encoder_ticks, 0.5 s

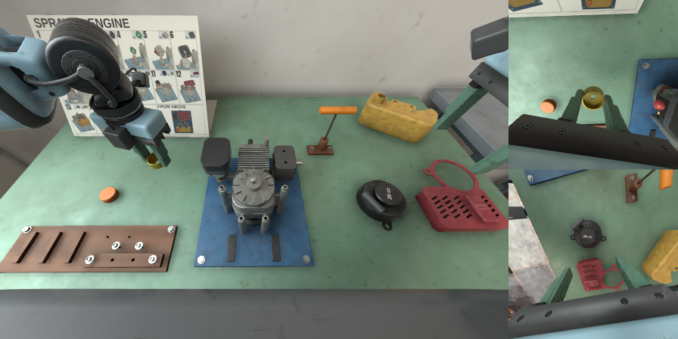R joints 138 66 -79 119 108 -109 -34, 413 -320 188, 0 0 -100, 100 2 0, 80. L joints 132 49 -94 114 -83 91 -130, 473 218 76, 0 0 -100, -26 -97 0, 37. Torso joints 328. Base. Head 0 54. Camera 212 0 398, 58 0 -81, 0 -100 0
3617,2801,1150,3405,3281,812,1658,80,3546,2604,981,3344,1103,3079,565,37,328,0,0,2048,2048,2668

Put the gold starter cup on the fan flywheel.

3617,2801,1150,3405,3281,812,1658,80,3626,2438,1036,3348,1213,3118,590,1,328,0,0,2048,2048,2668
